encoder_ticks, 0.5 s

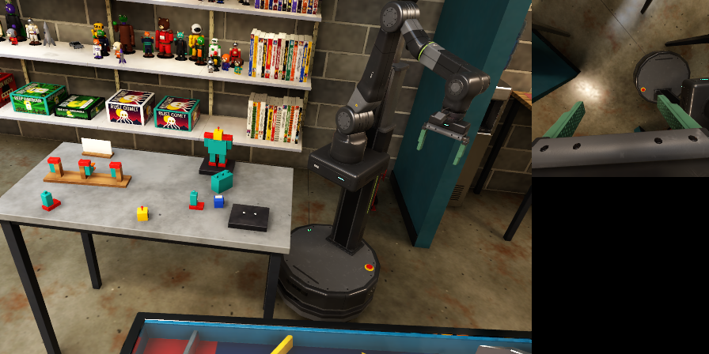R joints -74 20 81 0 79 74, 242 410 290, 0 0 -100, 0 -100 0, 110. Torso joints 490. Base. Camera 1451 720 852, -65 -54 -54, -68 73 8
1202,2275,2971,2047,2947,2894,110,490,0,0,2048

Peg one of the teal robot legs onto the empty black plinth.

1202,2275,2971,2048,2946,2894,110,490,-44,-139,2182
